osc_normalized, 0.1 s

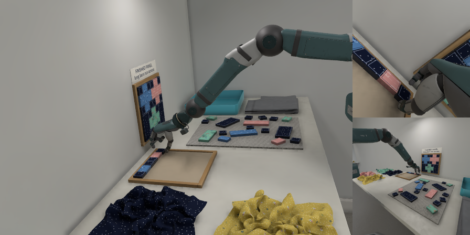R 768 -306 32, 23 -16 -96, 90 -33 28, 26, tips 15 19 124, 15 76 126, 6 44 74. Base. Camera 685 837 518, 0 -95 -30, -99 3 -10

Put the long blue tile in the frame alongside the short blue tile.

[0.006, 0.000, 0.000, 0.000, 0.000, 0.000, 0.45, 0.000, 0.000, 0.000, 0.000, 0.000, 0.000, 0.000, 0.000, 0.000, 0.000, 0.000, 0.000]
